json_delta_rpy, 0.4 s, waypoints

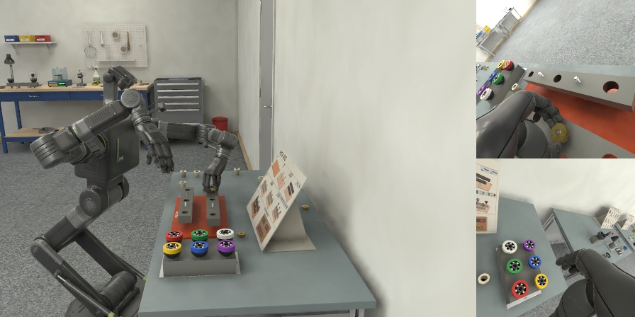R 473 -431 322, 0 0 -100, 88 -47 0, 96, tips 15 -12 123, 21 106 124, 4 106 125, -13 107 122, -28 104 102. L 493 10 91, 0 1 -100, 27 96 1, 24, tips 5 -28 123, 24 -68 125, 7 -66 125, -10 -43 56, -22 -42 50. Base. Camera 1093 -1653 706, -27 93 -26, 96 28 -1

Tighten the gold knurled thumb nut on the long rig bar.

{"right": {"position": {"x": -0.2, "y": -0.6, "z": -0.2}, "rotation": {"roll": -0.1, "pitch": 0.0, "yaw": 0.0}}, "left": {"position": {"x": -1.5, "y": -0.4, "z": 0.2}, "rotation": {"roll": -0.5, "pitch": 0.2, "yaw": 43.1}, "grip": 0.35, "thumb": {"thumb_x": 11.2, "thumb_y": 5.6, "thumb_z": 1.7}, "index": {"index_x": -0.1, "index_y": -2.4, "index_z": -0.1}, "middle": {"middle_x": 0.0, "middle_y": -5.7, "middle_z": -1.0}, "ring": {"ring_x": 0.1, "ring_y": 2.5, "ring_z": 7.4}, "little": {"little_x": 0.5, "little_y": 1.6, "little_z": 4.7}}, "base": {"forward": 0.0, "left": -0.1, "turn_left": 0.0}}
